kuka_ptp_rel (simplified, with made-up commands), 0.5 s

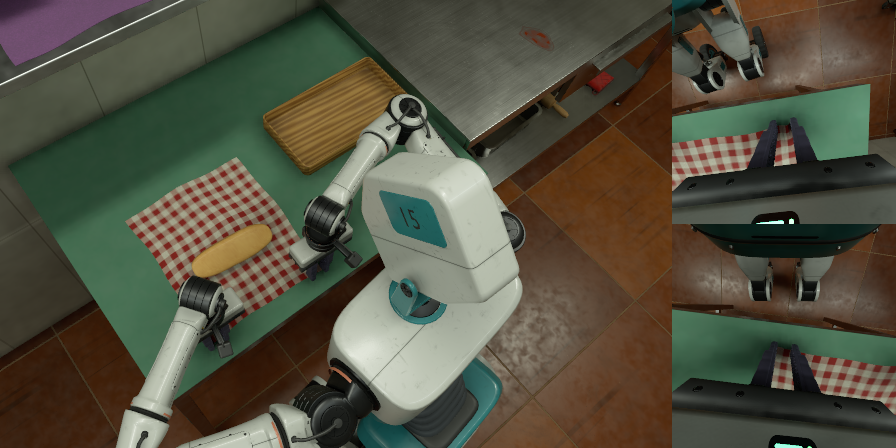R joints 96 14 -83 118 -80 95 -67, 296 -1 13, 0 0 -100, 14 99 0, 25. L joints 118 67 -107 131 -76 90 -125, 331 261 13, 0 0 -100, 14 99 0, 25. Torso joints 242. Base. Camera -26 397 1235, 27 -37 -89, -71 -70 7

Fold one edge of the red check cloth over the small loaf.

R: PTP_REL {A1 -0.01, A2 -2.02, A3 -0.33, A4 -2.00, A5 -0.21, A6 0.00, A7 0.01}
R: GRIP(7.8)
L: PTP_REL {A1 -0.49, A2 -1.67, A3 0.42, A4 0.44, A5 0.30, A6 -0.92, A7 2.06}
L: GRIP(7.1)
